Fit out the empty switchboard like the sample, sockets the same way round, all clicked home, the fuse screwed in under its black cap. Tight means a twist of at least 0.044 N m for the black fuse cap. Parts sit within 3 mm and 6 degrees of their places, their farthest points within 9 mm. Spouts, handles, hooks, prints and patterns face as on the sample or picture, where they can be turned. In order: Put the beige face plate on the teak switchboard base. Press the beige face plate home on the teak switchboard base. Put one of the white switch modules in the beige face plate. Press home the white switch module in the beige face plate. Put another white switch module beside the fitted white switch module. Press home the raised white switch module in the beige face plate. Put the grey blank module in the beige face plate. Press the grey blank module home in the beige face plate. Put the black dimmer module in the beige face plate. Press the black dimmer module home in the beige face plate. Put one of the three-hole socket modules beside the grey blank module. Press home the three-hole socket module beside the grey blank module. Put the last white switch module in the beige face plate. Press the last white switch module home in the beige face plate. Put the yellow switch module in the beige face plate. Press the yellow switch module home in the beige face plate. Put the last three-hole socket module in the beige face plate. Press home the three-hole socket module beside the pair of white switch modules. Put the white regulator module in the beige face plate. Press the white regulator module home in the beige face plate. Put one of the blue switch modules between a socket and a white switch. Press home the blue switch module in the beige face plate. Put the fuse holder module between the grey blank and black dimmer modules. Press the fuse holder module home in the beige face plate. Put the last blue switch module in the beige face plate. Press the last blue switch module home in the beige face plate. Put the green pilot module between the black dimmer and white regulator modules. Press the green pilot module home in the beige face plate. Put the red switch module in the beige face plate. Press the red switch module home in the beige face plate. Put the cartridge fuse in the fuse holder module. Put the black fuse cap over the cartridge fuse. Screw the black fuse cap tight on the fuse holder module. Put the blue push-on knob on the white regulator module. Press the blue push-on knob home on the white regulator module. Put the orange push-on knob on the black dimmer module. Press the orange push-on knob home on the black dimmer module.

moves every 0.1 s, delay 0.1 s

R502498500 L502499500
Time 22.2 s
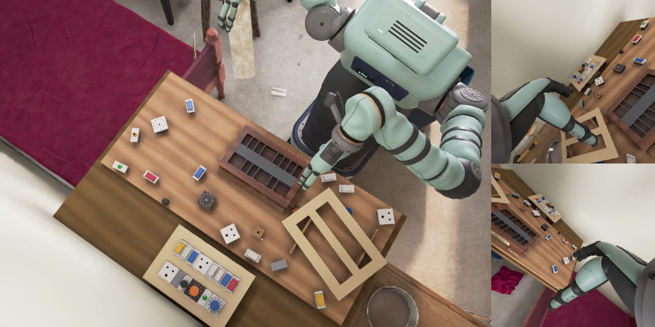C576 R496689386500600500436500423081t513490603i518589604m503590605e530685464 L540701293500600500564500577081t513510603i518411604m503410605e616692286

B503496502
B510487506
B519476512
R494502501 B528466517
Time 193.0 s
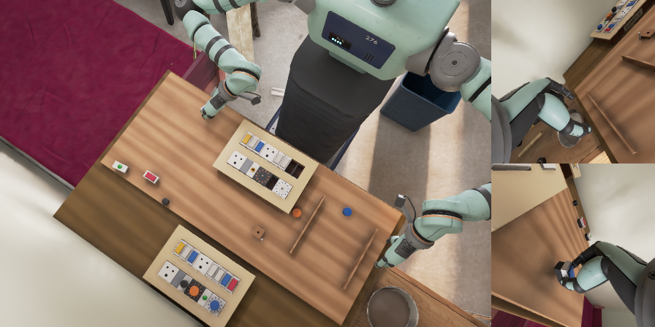C576 R470764354463590525433493426009t513523604i513553605m506537553e459728421 L588737246500600500556500583037t513494604i513427605m505463563e670684294

R501504500511493506500
R501506500508495505500
R501506501
R501504501501499501500
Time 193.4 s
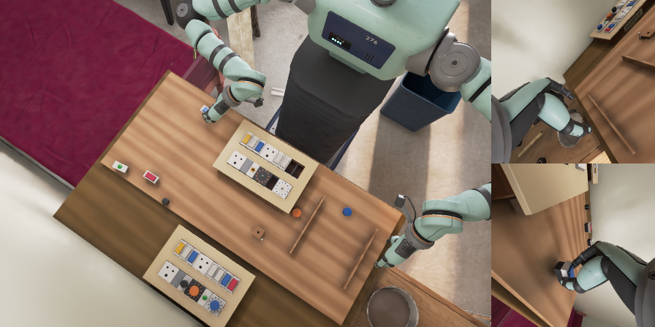C576 R470766354451580535441500419009t513523604i513553605m506537553e460730416 L588737246500600500556501583037t513494604i513427605m505463563e670684294

R501502501
R500502502
hold
R500500501t500509498i501491497m500501500
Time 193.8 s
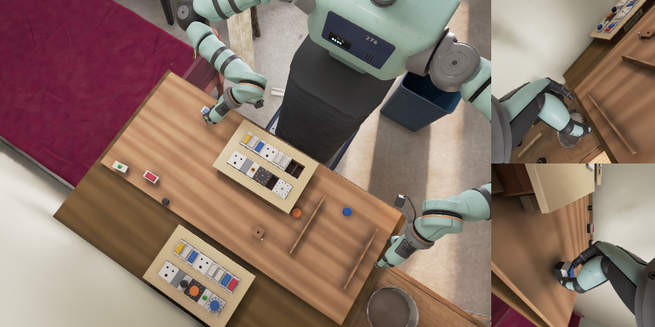C576 R470768354450579536442500419009t513523604i513553605m506537553e460731416 L588737246500600500556500583037t513494604i513427605m505463563e670684294

Rt500503499i500497499m500501500
R501498501t500499500i500501500m500499500
Rt500499500m500499500
Rt500498500i500502500
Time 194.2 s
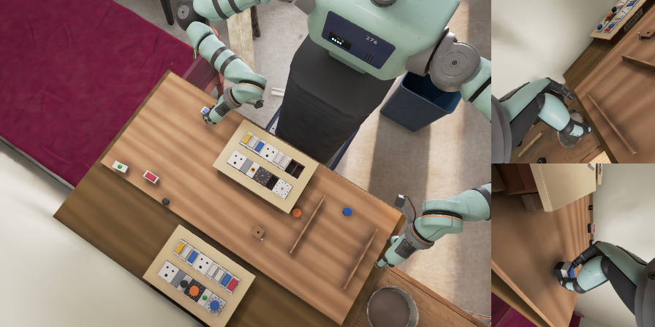C576 R470768354450579535442500419011t513522604i513554605m506538553e460731416 L588737246500600500556500583037t513494604i513427605m505463563e670684294

R500498501t500498500i500502500
Rt500494500i500507500m500500501
R500496501t500495500m500500505
R500494501t500497500
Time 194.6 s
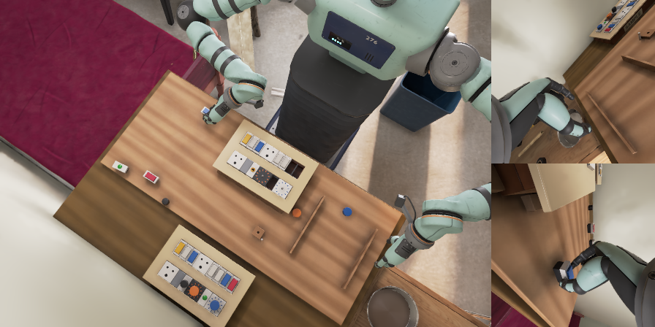C576 R470768354450579535442500419015t513519604i513558605m506537553e460731416 L588737246500600500556500583037t513494604i513427605m505463563e670684294

R501488501m499500505
R501483501m499500505e496489495
R500488501e496489495
hold
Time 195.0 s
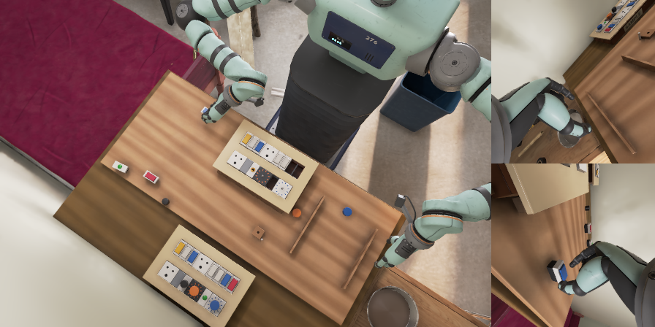C576 R470764354450579535442500419020t513516604i513562605m505536560e459729416 L588737246500600500556500583037t513494604i513427605m505463563e670684294

Rm500500501
hold
R501497501
R500492501498500498500
R500488501497500495500
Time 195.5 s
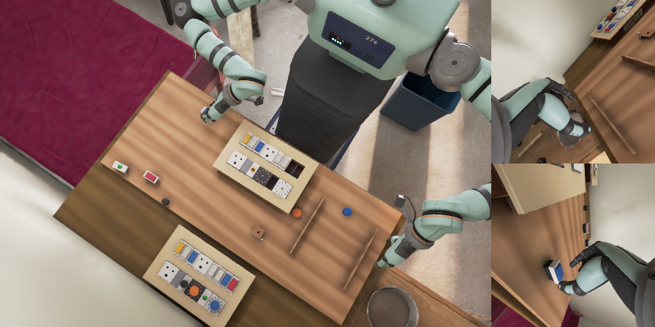C576 R470763354450579535442500419020t513516604i513562605m505536562e458727415 L588737246500600500556500583037t513494604i513427605m505463563e670684294

R499488502494500491500
R499490503491501487500
R499493503489500486500
R498496503489500485500
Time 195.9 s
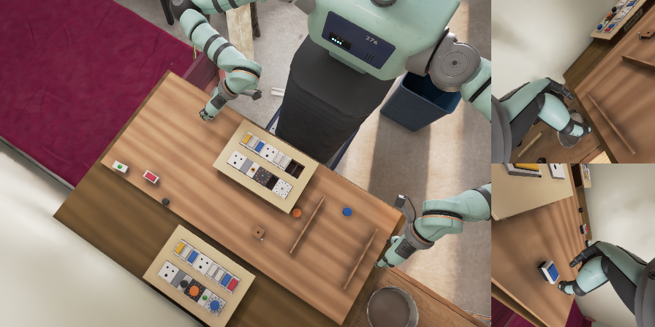C576 R470759354462588528441501419020t513516604i513562605m505536562e457723421 L588737246499600500556500583037t513494604i513427605m505463563e670684294

R498498502489500484500
R499498502489500484500
R499498502489500485500
R499499502489500487500
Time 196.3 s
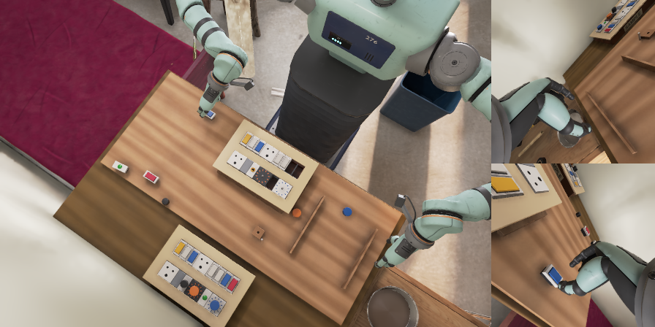C576 R470758354484598513442501419020t513516604i513562605m505536562e456719434 L588737246499600500556501583037t513494604i513427605m505463563e670684294

R499499502492500490500
R500498502495500493500
hold
hold
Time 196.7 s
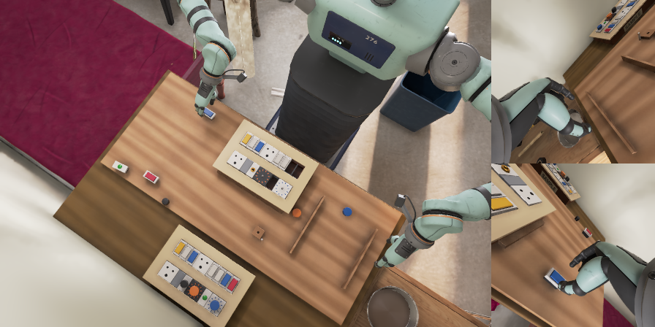C576 R470758354499600501442500419020t513516604i513562605m505536562e458716443 L588737246500600500556501583037t513494604i513427605m505463563e670684294

hold
R500495501500499500500t500494500i500506500
R501491501500496500500t500489500i500511500
R501493501500490500500t500489500i500510500
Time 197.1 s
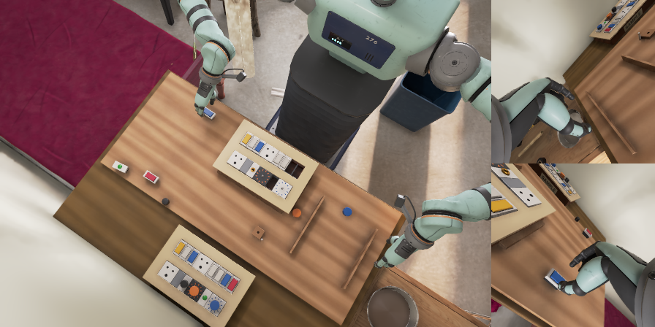C576 R470757354500600500442500418022t513515604i513564606m505536562e458716444 L588737246500600500556500583037t513494604i513427605m505463563e670684294

R500497501500485500500t500493500
R500499501500482500500
R500499501500481500500
R500498501499481500500
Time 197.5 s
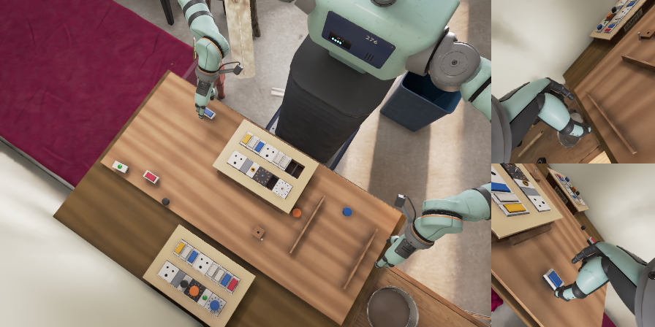C576 R470756354500600501460501408037t513505604i513573606m505536562e458712447 L588737246500600500556501583037t513494604i513427605m505463563e670684294

R500499501500481500500
R501499501500481500500e501498503
R500499501500481500500
R500499502500481500500
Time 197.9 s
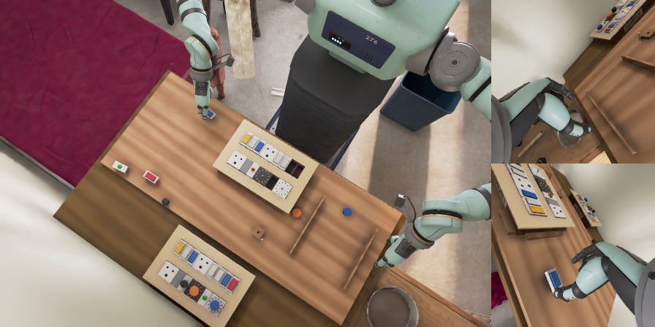C576 R470756354500600500488500401038t512504604i513573606m505536562e459709450 L588737246500600500556500583037t513494604i513427605m505463563e670684294

R501498501500481500500
R501498501500481500500
R500499501500481500500
R500499501500481500500
